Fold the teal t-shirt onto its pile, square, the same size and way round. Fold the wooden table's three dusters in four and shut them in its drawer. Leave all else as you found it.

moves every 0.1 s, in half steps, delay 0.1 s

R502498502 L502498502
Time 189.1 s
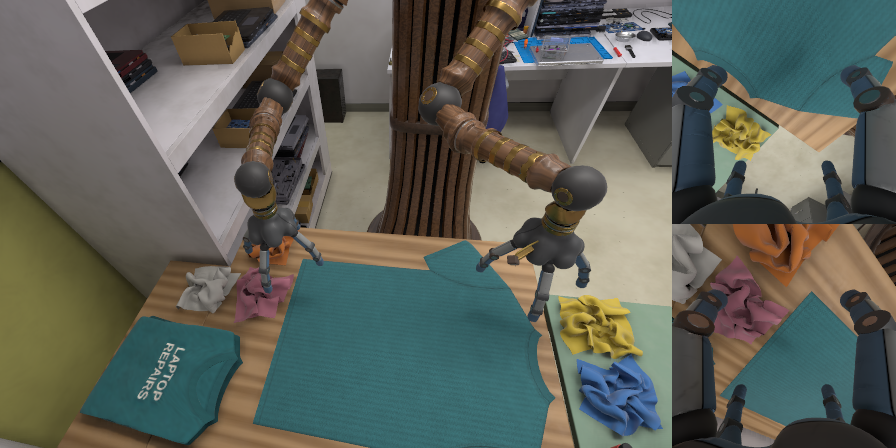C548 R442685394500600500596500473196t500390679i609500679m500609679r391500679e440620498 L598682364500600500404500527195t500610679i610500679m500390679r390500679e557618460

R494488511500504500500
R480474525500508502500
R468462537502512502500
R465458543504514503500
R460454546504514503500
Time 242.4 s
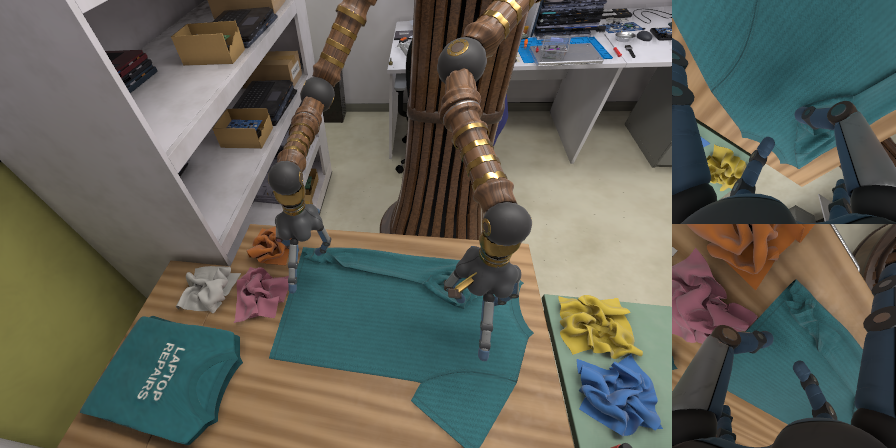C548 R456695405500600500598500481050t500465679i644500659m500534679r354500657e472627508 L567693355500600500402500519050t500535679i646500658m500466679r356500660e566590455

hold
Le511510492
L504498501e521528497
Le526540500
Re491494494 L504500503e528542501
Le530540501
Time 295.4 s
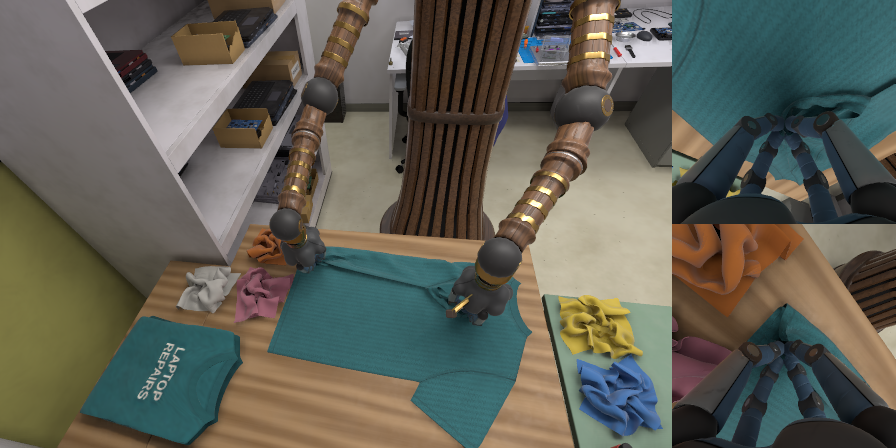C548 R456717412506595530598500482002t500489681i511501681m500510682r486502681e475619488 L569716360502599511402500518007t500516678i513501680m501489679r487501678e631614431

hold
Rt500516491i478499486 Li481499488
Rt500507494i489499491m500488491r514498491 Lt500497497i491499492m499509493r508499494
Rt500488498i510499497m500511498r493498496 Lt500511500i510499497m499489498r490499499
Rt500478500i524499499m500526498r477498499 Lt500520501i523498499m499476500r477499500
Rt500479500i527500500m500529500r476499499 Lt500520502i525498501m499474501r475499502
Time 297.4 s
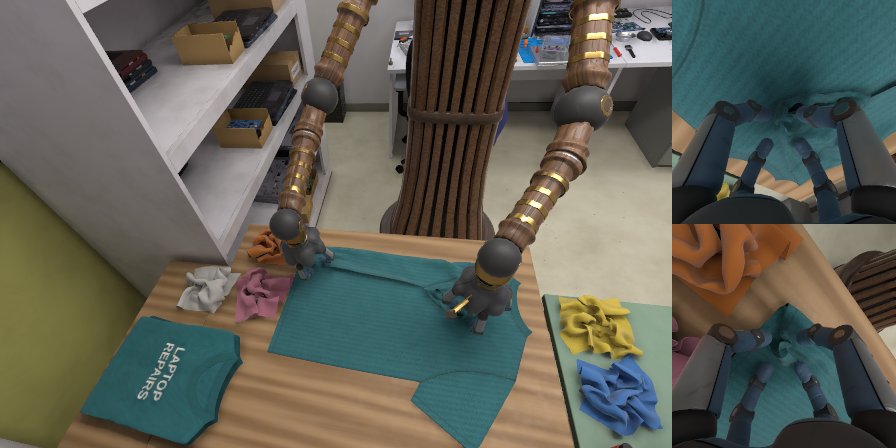C548 R456717412506595530598500482055t500463679i538500679m500537679r463500679e475619488 L569716360502599511402500518056t500538679i538500679m500462679r463500679e631614431

R500488488498500500500 L503486496498500502500
R498482475494500501500 L500474490
R499474471491500503500 L500466488498500502500
R498470473489500502500 L500460490496500499500
R500464478489500502500 L501456496496500499500
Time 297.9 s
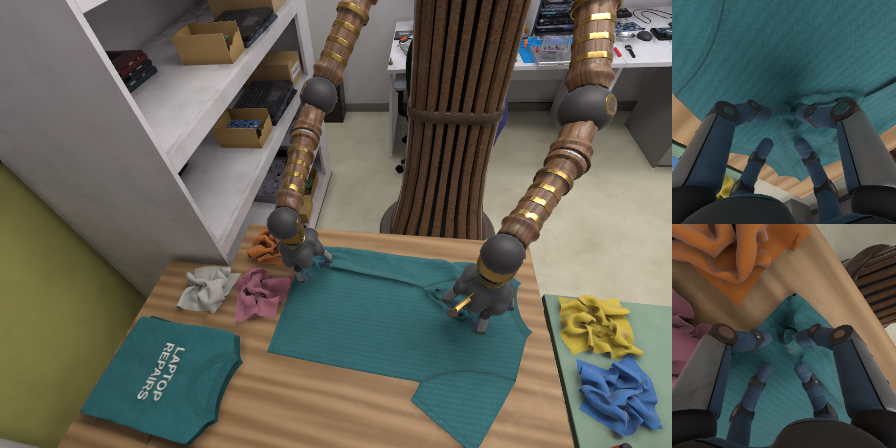C548 R455714406505596526598500482056t500463679i538500679m500537679r463500679e475617487 L569710357501600509402500518056t500538679i538500679m500462679r463500679e632614430

R503458480489500502500 L498454498496500501500
R505454483488500502500 L496454497496500501500
R507452483488500502500e486498510 L494452497
R509448483488500502500 L492450499498500500500
R510446485489500502500 L492450501496500501500
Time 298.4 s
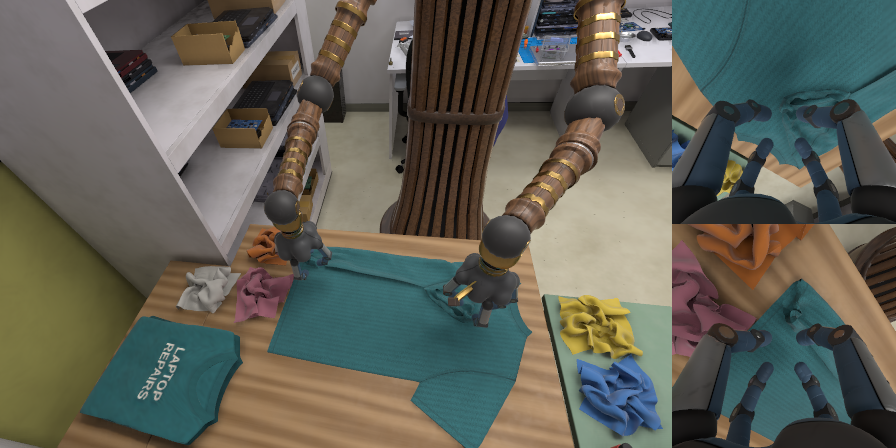C548 R456702400502599515598500482056t500463679i538500679m500537679r463500679e472618492 L567697356501600505402500518056t500538679i538500679m500462679r463500679e637614430

R512444488490502500500 L489450502496500501500e504488488
R514442490490500500500 L489452502496500501500
R513440492490500500500 L488454502
R513444494490500500500 L487458506498500500500
R513448496491500503500 L487460506
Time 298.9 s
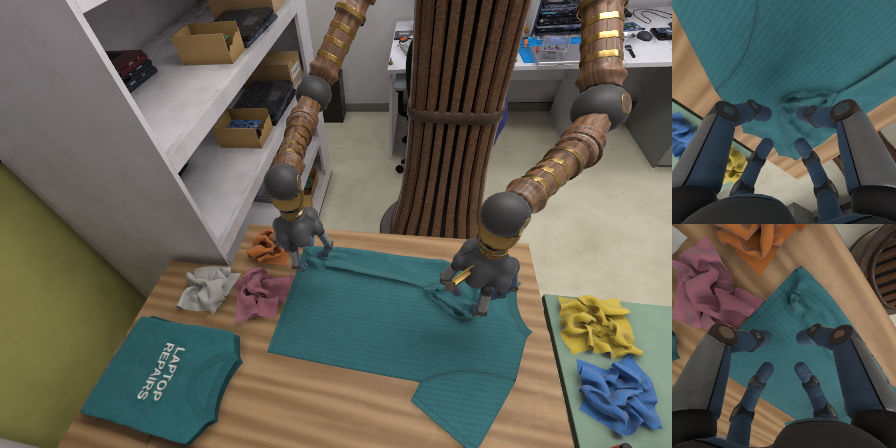C548 R458686396501600504598500481056t500463679i538500679m500537679r463500679e470620497 L563684356500600501402500518056t500538679i538500679m500462679r463500679e639613428

R512454500494500501500 L491468505498500500500
R510472500 L495480503
R506492501500500500500
hold
hold
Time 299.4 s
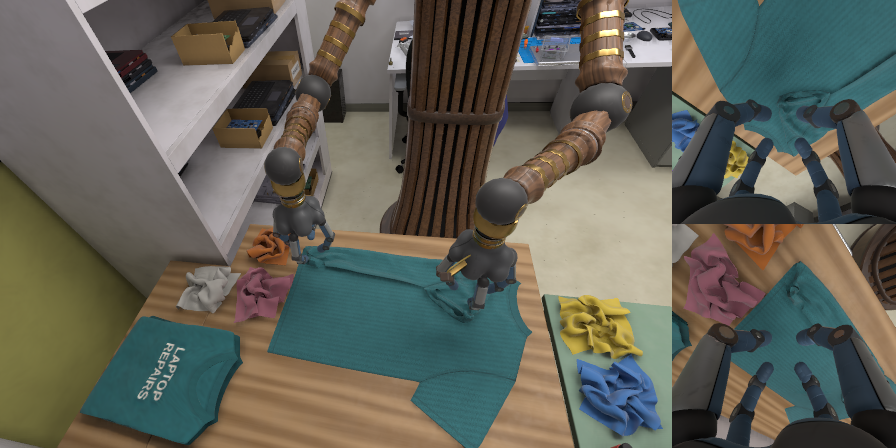C548 R460679395500600500598500481056t500463679i538500679m500537679r463500679e469621499 L561679356500600500402500518056t500538679i538500679m500462679r463500679e638612428

L502498502
hold
B501500500
B506500499
B513499498
B520498496
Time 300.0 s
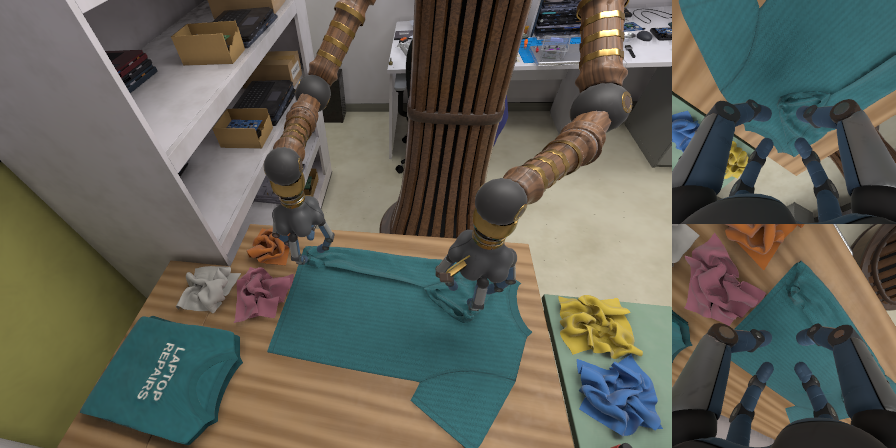C548 R460678394500600500598500481056t500463679i538500679m500537679r463500679e469621498 L560678355500600500402500519056t500538679i538500679m500462679r463500679e638612427

B525498495
B530498495
B535497494
B538497494
B539497493
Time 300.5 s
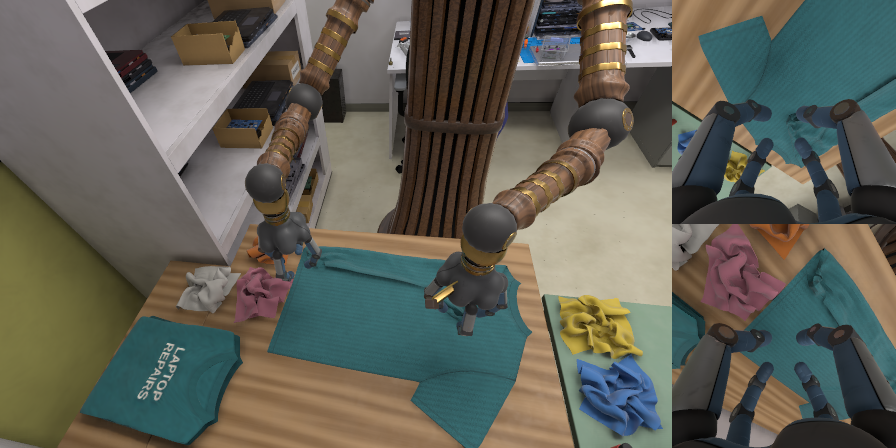C548 R451679381500600500598500479056t500463679i538500679m500537679r463500679e463621486 L551679340500600500402500521056t500538679i538500679m500462679r463500679e630612412

B539496493
B539496493
B538497493
B535497494
R504496503 B531497495
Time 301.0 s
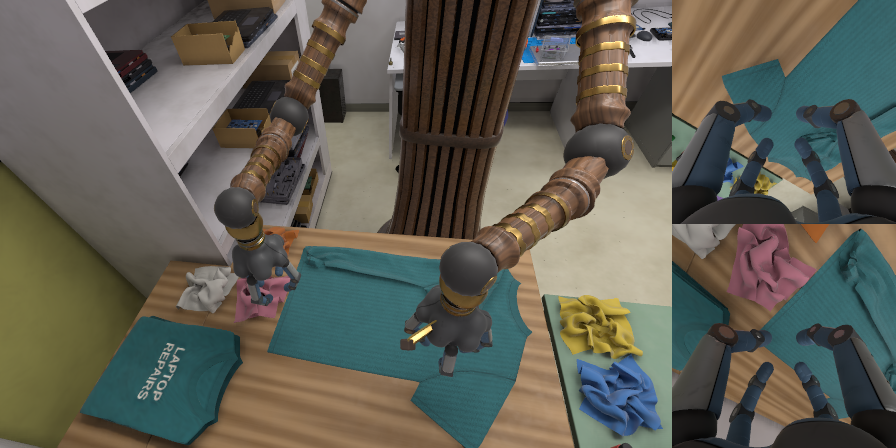C548 R438679365500600501597500476056t500463679i538500679m500537679r463500679e454621469 L537679321500600500403500523056t500538679i538500679m500462679r463500679e619612391

B527498495
B522499496
B515499497
B508499499
hold
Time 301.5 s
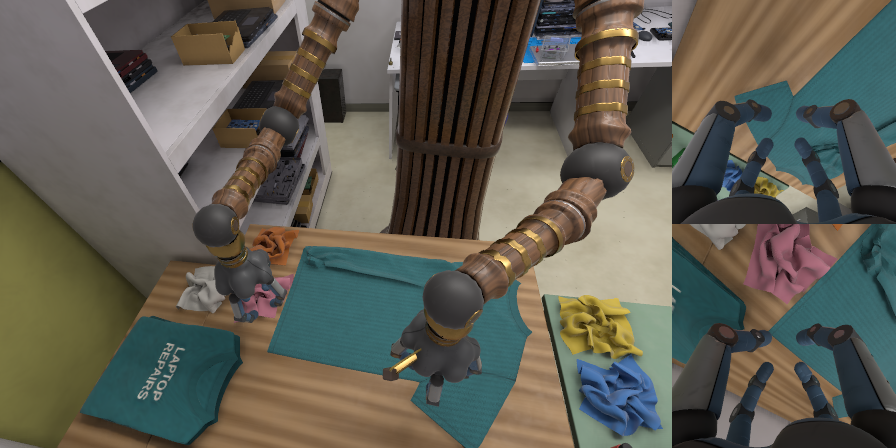C548 R432679355500600501597500475056t500463679i538500679m500537679r463500679e448621459 L530679310500600500403500525056t500538679i538500679m500462679r463500679e612612377

hold
hold
hold
hold
hold
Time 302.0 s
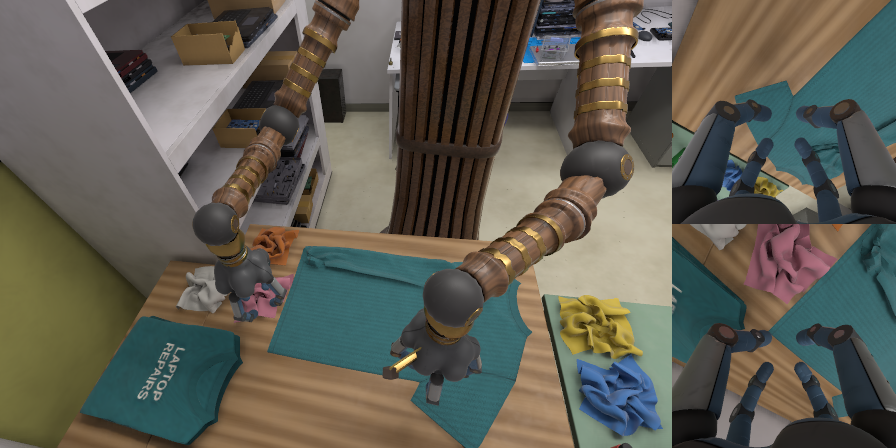C548 R432679356500600500597500475056t500463679i538500679m500537679r463500679e448621458 L530679311500600500403500525056t500538679i538500679m500462679r463500679e612612377

hold
hold
hold
hold
R502500500 L502500502
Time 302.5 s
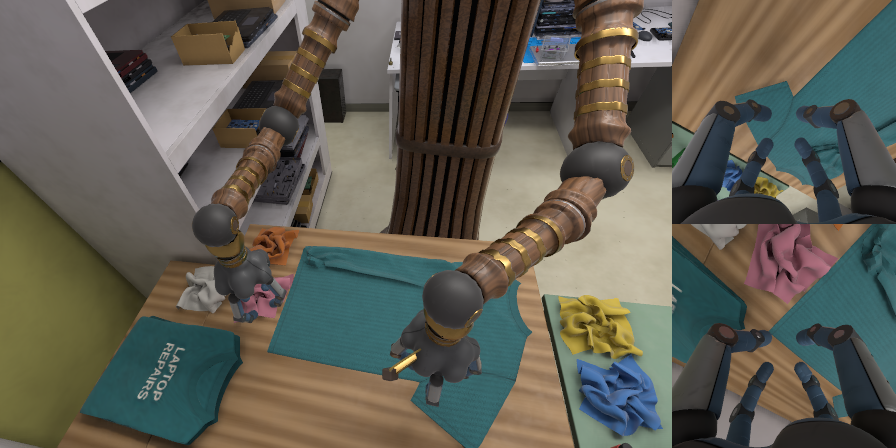C548 R432679355500600500597500475056t500463679i538500679m500537679r463500679e448621458 L530679311500600500403500525056t500538679i538500679m500462679r463500679e612612377

R502512500e499508492 L502512500e492508497
R504526503e499526492 L504528501e495524495
R504540503e501538494 L504542503e494536497
R502548500e501538492 L502548500e492538499
R502546502e501538492 L502546502e492538499
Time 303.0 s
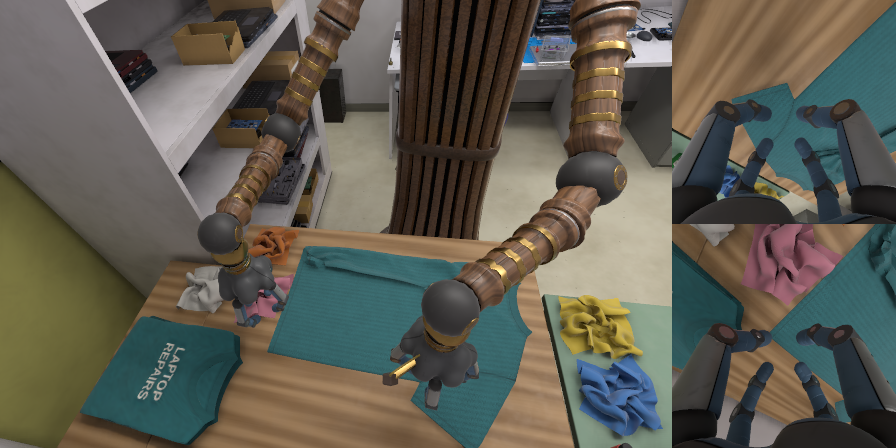C548 R432686355500600500597500475056t500463679i538500679m500537679r463500679e448627458 L530687310500600500403500525056t500538679i538500679m500462679r463500679e612617377

R502540502e499536494 L504540503e494536497
R504536503e499536494 L504536503e494536497
R504534503e499536492 L504536503e494534497
R502526500e497532491 L502528502e495532493
R502510500e495518491 Le495518493
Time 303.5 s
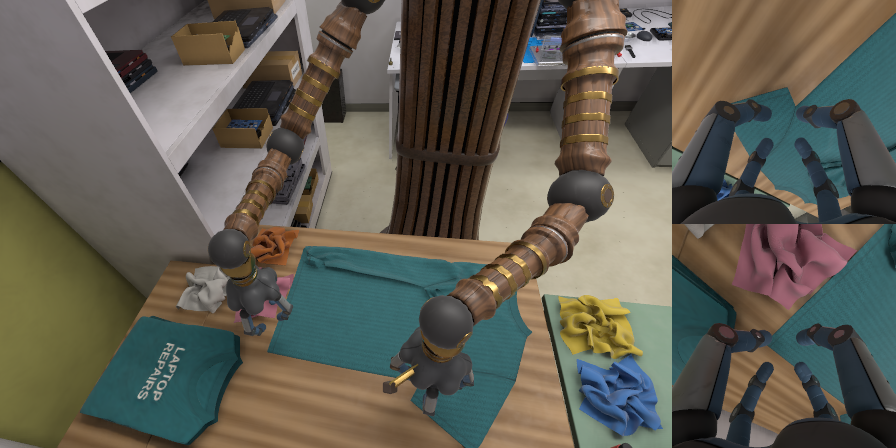C548 R432698356500600500597500475056t500463679i538500679m500537679r463500679e448638458 L530698311500600500403500525056t500538679i538500679m500462679r463500679e611629377

hold
hold
L504500503
hold
Rt500502500i498500500m500498500r502500500 L504500501t500498500i498500500m500503500r502500500
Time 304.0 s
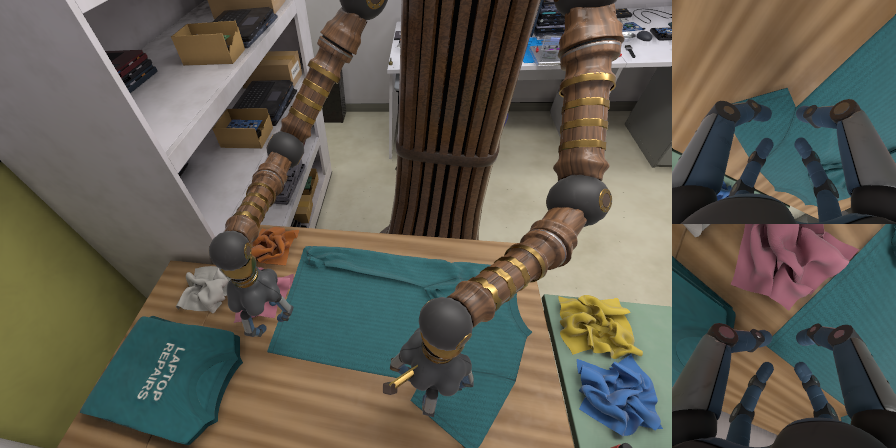C548 R432699355500600500597500475056t500463679i538500679m500537679r463500679e448641458 L530699311500600500403500525056t500538679i538500679m500462679r463500679e612632377

R506502499500492500500t500504500i496500500m500495500r505500500 L509500495t500495500i495500500m500505500r505500500
R509504495500484500500t500504500i496500500 L516504488m500506500
R511504492500478500500t500504500i496500500m500495500r505500500 L521506483500498500500t500495500i495500500m500506500r505500500
R514506490500476500500t500504500i496500500m500496500r504500500 L526506480t500499500i498500499m500502499r502500499
R514506490500474500500t500502500i496500499m500496499r504500499 L528506478500498500500t500495498i493500497m500507497r508500497
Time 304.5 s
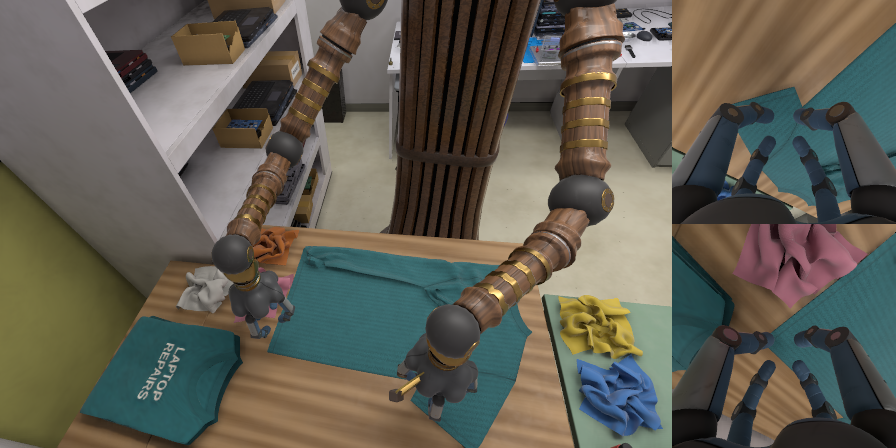C548 R434700354500600501599500488045t500468679i533500679m500532679r468500679e447640457 L533700307500600500403500524043t500532679i532500679m500469679r468500679e612632376

R514506490498472502500i499500500m500498500r502500500 L528508478t500499500i499500500m500502500r501500500
R514508488498470502500t500502500i497500499m500496499r504500499 L530510476500498502500t500496498i494500498m500507498r506500498
R514508488500468500500t500507497i491500496m500490496r510500496 L530508476500496502500t500493497i489500495m500512495r511500495
R516508488500470500500t500501500i499500500m500499500r501500500 L530508476t500501501i502500501m500499501r499500501
R516508488498470500500i502500502m500504502r496500502 L528508476498498500500t500499500i499500500m500501500r501500500
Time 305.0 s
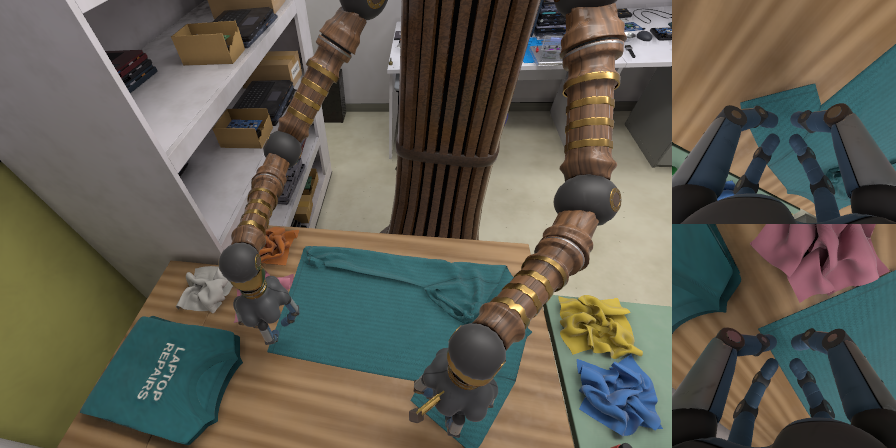C548 R437703350500600501599500517031t500473677i526500676m500524677r476500677e446638454 L541703300500600500402500522027t500525676i523500675m500479675r478500675e614631375

R514508488498470500500 L530510476t500504503i507500504m500491504r493500504
R514508488500470500500i502500501m500503501r497500501 L528508478500498500500m500494502e500482486
R514506490500472500500 L528506478t500502501
R512506490500474500500 L526506478
R511506492498478500500 L523506483500498500500r499500500
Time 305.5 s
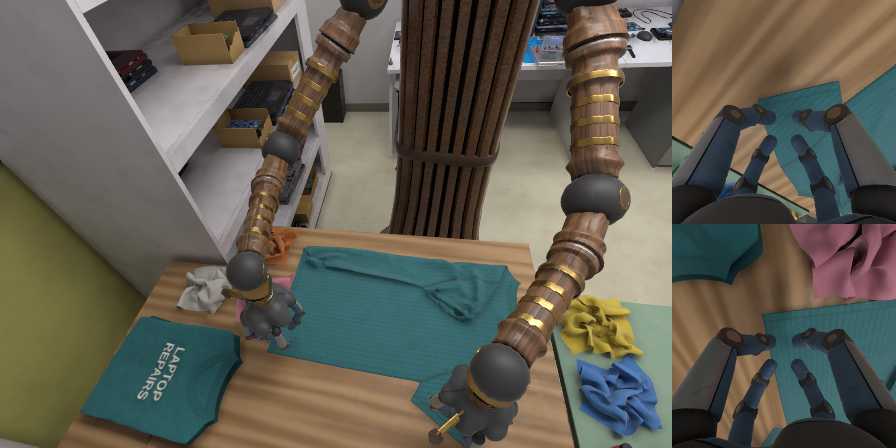C548 R440706346500600500590500544039t500471678i530500679m500529679r471500679e446636451 L548706293500600500402500520039t500529679i530500679m500471679r471500679e616628373

R511504494498482500500 L518504487
R507500497500488500500 L511502494
R504498501
L504498503
hold
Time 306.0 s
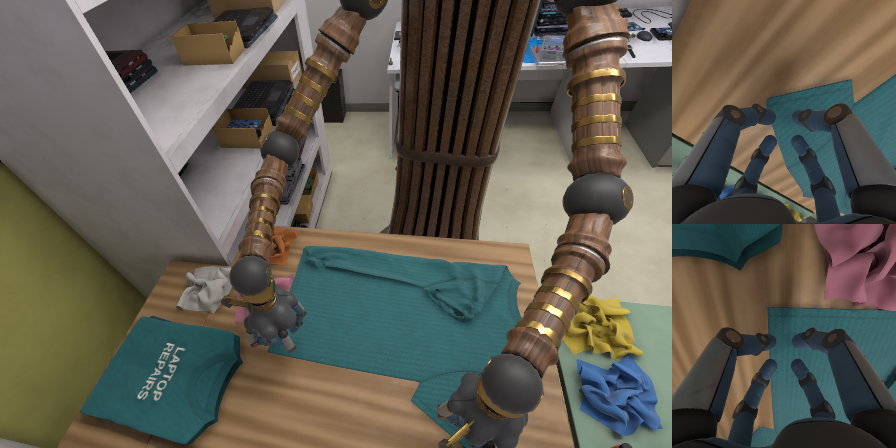C548 R442707345500600500584500554039t500471678i530500679m500529679r471500679e446635450 L551707290500600501402500519039t500529679i530500679m500470679r470500679e616627372

hold
hold
R500498500 L500498502
L500498500
L500498500
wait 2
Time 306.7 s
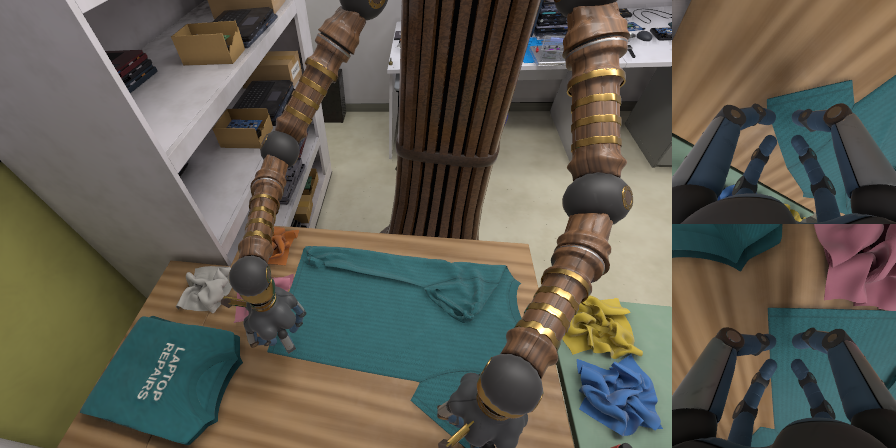C548 R442707345500600500584500554039t500471678i530500679m500529679r471500679e446635450 L550707290500600500402500519039t500529679i530500679m500470679r470500679e616627372

hold
R495510503 L504508501
R489522504 L504520499
R485528504 L502528498498500500500
R483528505 L502530498
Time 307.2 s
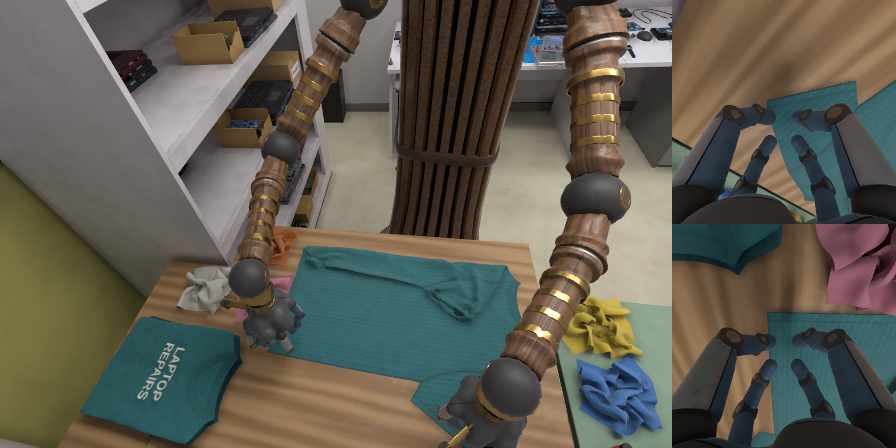C548 R440710345500600500584500554039t500471678i530500679m500529679r471500679e446635450 L551710290500600500402500519039t500529679i530500679m500470679r470500679e615627372

R483530505 L504530499
R485530506 L504530499
R487526504 L504526499
R489522504 L504522499
R493512503
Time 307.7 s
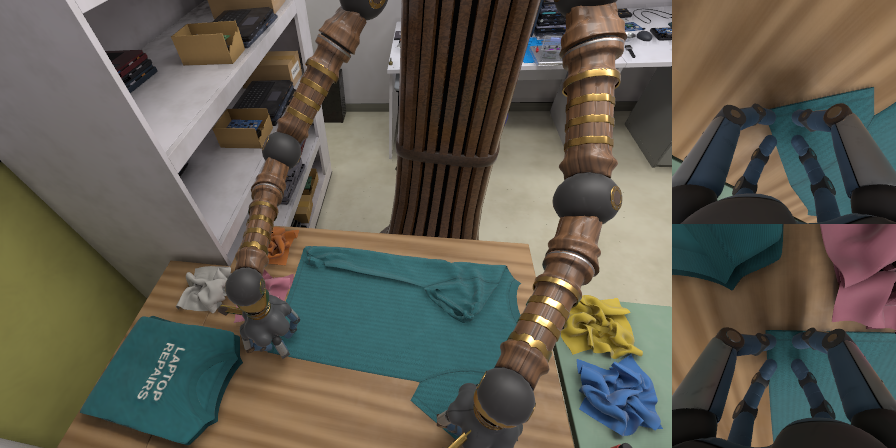C548 R435719346500600500584500554039t500471678i530500679m500529679r471500679e447635449 L551719288500600500402500519039t500529679i530500679m500470679r470500679e611627372

L502502502
hold
R504496503
hold
R502500502 L504500503500498500500
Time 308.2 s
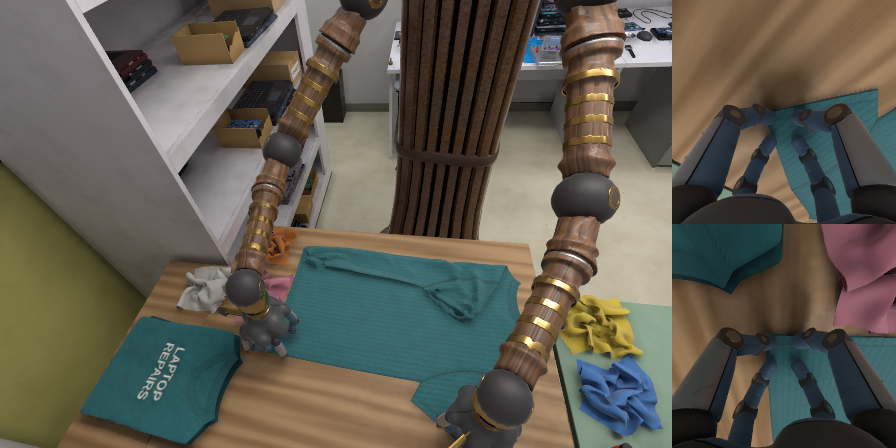C548 R434720346500600500584500554039t500471678i530500679m500529679r471500679e447636449 L551720288500600500402500519039t500529679i530500679m500470679r470500679e610627372

R502502502 L504502503
R502504502 L502502502
R502504500 L502504502
R502504500
R502504502
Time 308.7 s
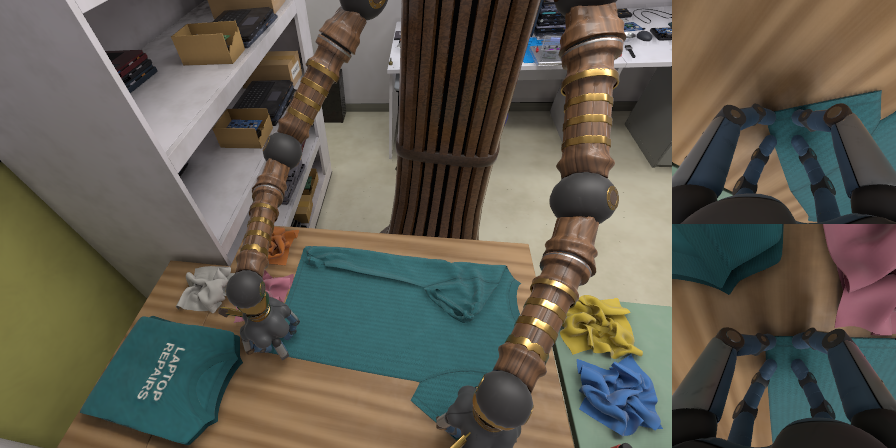C548 R434721346500600500584500554039t500471678i530500679m500529679r471500679e447636449 L551721288500600500402500518039t500529679i530500679m500470679r471500679e610626372

R502504502m500501500 L502500502
L502502502
Rt500499501 L502502502
R502504502
Rr499499500
Ri501500501m501501501 Lt500501501
Rt500498501
hold
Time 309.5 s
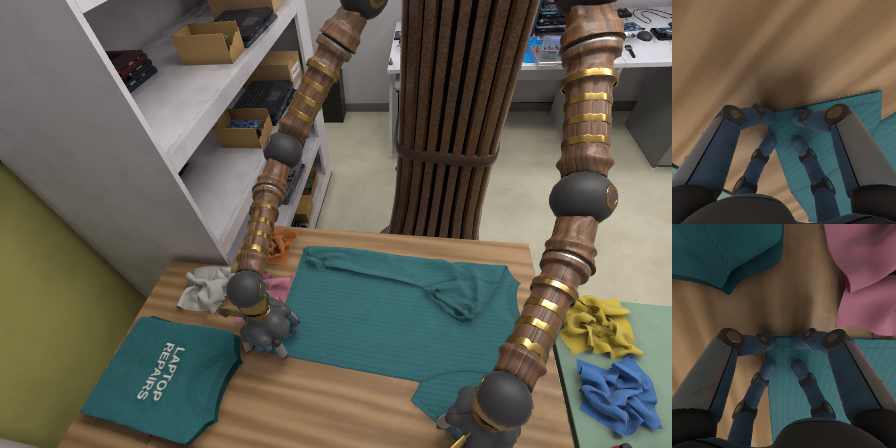C548 R434721346500600500584500554039t500471679i529500679m500529679r470500679e448636449 L551721288500600500402500518039t500529679i530500679m500470679r471500679e609626372

hold
Rt500504500i495500500m500496500r505500500 Lt500495500i495500500m500505500r504500500
Rt500505500 L501504504
Rt500505500i495500500m500495500r505500500 Lt500495500i495500500m500505500r505500500
Rt500505500i495500500m500496500r505500500 L504504503t500495500i495500500m500505500r505500500
Rt500505500i495500500m500496500r505500500 Lt500496500i495500500m500505500r504500500
Rt500505500i495500500m500496500r506500500 L504506503t500496500i495500500m500505500r505500500
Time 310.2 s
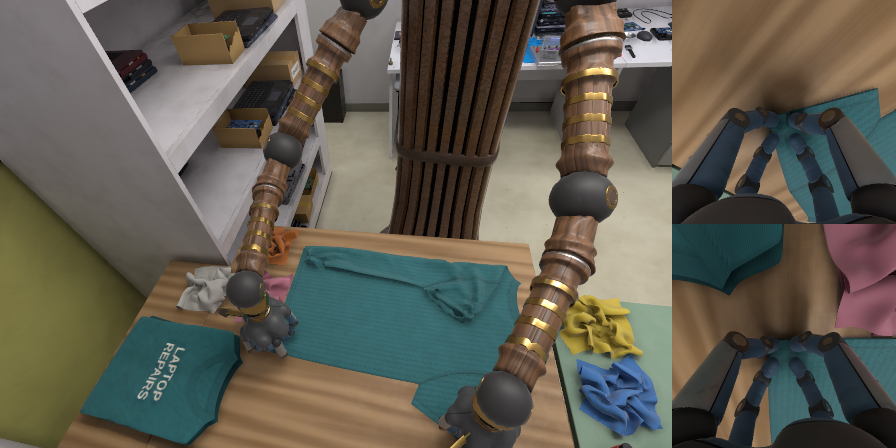C548 R434721346500600500584500554027t500478679i523500679m500524679r476500679e448636449 L551721288500600500402500518025t500522679i523500679m500477679r477500679e609626372

Rt500505500i495500500m500496500r506500499 Lt500496500i495500500m500506500r505500500
Rt500505500i495500500m500496500r506500499 L503504505t500496500i495500500m500505500
Rt500505500i495500500m500495500r506500499 Lt500496500i495500500m500506500r505500500
Rt500505500i495500500r505500500 Lt500496500i495500500m500506500r505500500
Rt500505500i495500500m500495500r505500500 Lt500496500i495500500m500506499r505500500
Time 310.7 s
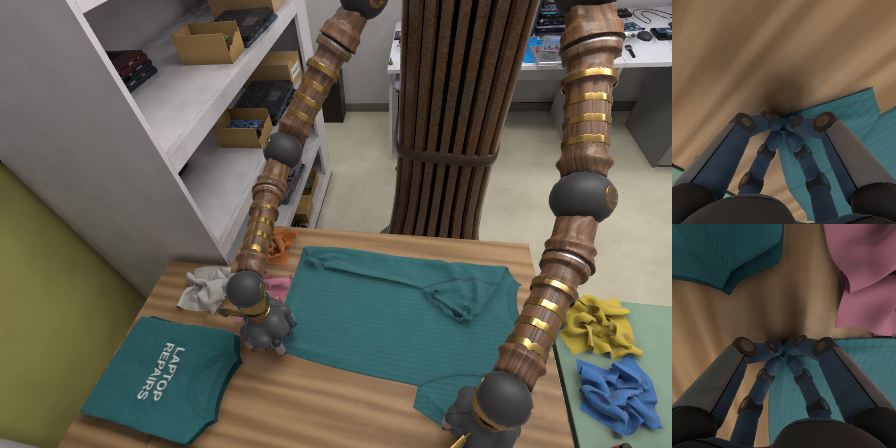C548 R434721346500600500584500554014t500486679i516500679m500519679r483500679e448636449 L551721288500600500402500518011t500515679i516500679m500484679r483500679e609626372

Rt500505500i494500500m500495500r506500500 Lt500496500i494500500m500506499r505500500
Rt500501499i494499499m500494499r507499499 Lt500495500i493500499m500507499r506499500
Ri498499499m500493500r502499499 Lt500494500i498500499m500507499r507499500
Rm500493499r502499498 Lt500495497i492500496m500507496r507499496
R502506502t500506497i492500496m500494496r508500496 Lt500488493i481500490m500518490r516499490
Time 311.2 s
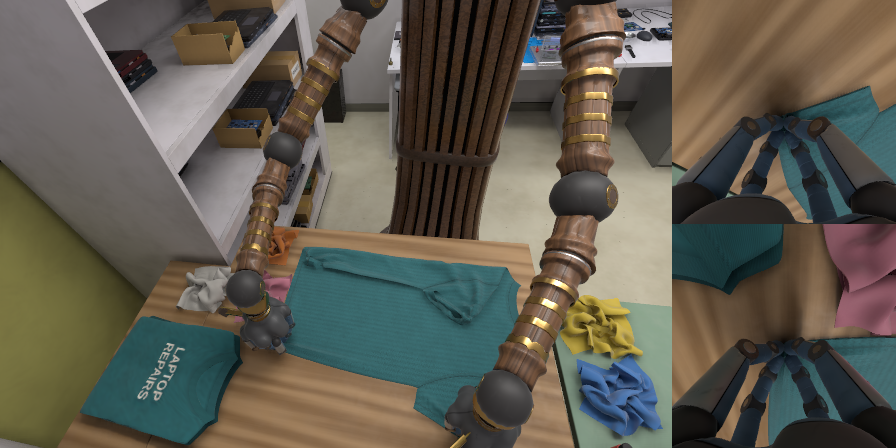C548 R434721346500600500584500554009t500486680i514500680m500514680r485500680e448635449 L551721288500600500402500518007t500513681i515500681m500487682r486500681e609626372

Rt500512494i483500491m500488491r517500491 L504508503t500482489i473500485m500526484r525500485
Rt500517491i476500486m500480486r525500486 Lt500480489i471500483m501528483r527500484
Rt500518490i474500484m500478485r526499484 L503504505
R504504503t500517490 Lm501528482r527500483
hold
